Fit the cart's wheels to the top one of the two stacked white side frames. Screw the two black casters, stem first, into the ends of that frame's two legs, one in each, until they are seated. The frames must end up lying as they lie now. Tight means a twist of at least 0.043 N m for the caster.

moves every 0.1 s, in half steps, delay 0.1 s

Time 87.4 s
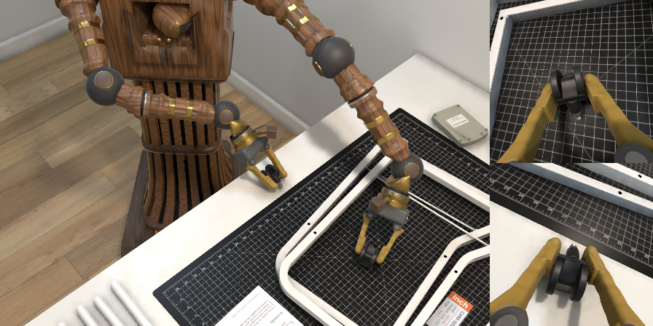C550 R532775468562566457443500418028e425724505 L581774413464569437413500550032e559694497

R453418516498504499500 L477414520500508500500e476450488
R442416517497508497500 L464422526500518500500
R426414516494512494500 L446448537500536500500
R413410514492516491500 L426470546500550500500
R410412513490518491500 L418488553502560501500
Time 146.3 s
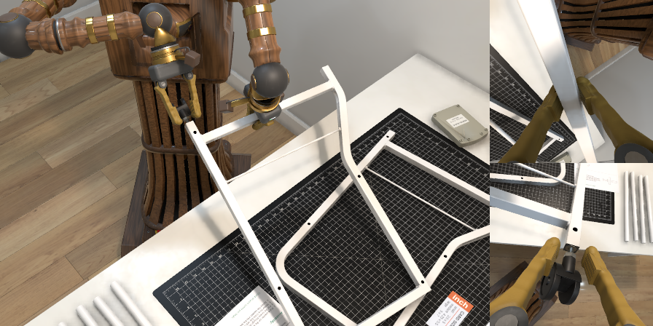C550 R478716463527578443418488444030e389677494 L516727475490591540451461578012e508629515

R499498504
hold
hold
hold
hold
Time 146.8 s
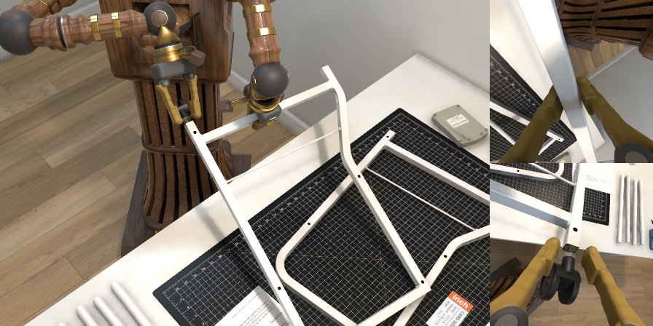C550 R478716463525578443419484443030e390676494 L516727475490591540451461578012e508629515

hold
hold
R501500504498500499492
R501500504498502499479
hold
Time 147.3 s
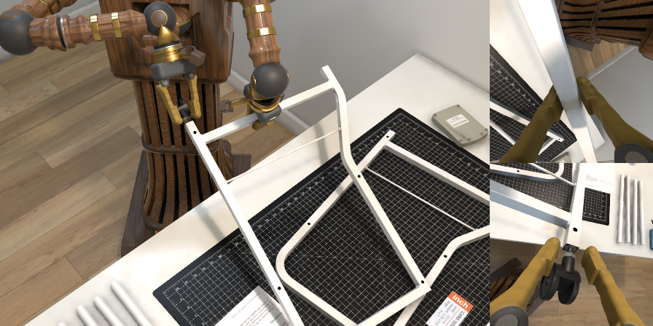C550 R478716463525578442419484443030e390676494 L516728475490591540451461578012e508629515

hold
hold
R499498504504502495500
R497498503515512473494
R497500501529524449500e454566500
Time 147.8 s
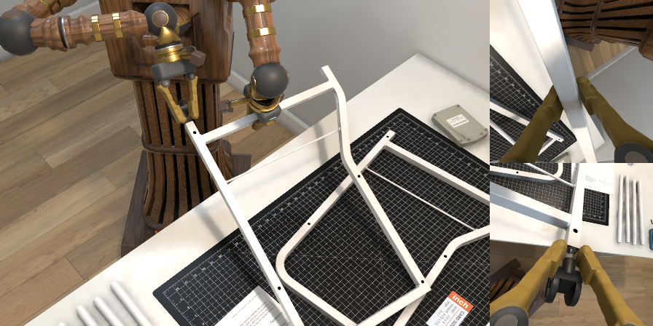C550 R478716463525577442418485444015e390676494 L516728475490591539451461578012e508629515

R496500501541534433500
R496500501545538426500
R496500501546538424500
R495502503546538424500e442606523
R495502503545538426500
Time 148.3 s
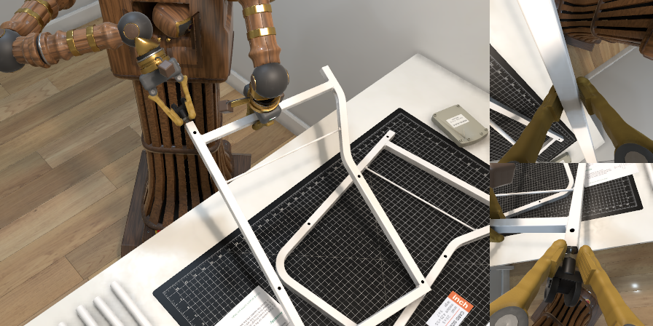C550 R478716463550574455414539468014e378691496 L516728475490591540451461578012e508629515

R497502503545538426500
R497502503544538428500
R499502504542538429500
R499502504541536433500e485604546
R498502506540534435500
